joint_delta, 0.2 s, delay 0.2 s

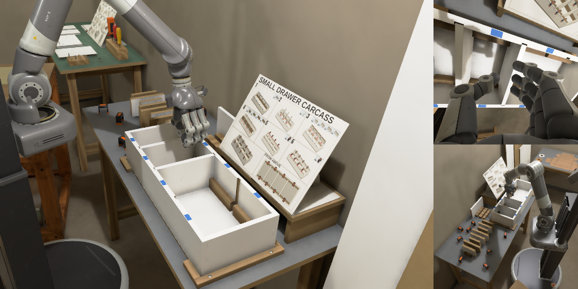R joints 19 20 -28 115 -13 46 38, 397 -383 198, -2 -22 -98, -7 -97 22, 24, tips 0 -25 175, 30 22 178, 0 23 178, -30 22 178. Torso joints 763. Base. Camera -378 -1221 835, 64 58 -50, 69 -72 5

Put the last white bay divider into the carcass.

R474497555489494489416487t500506499i500497499m500496499r500497499 B500500500
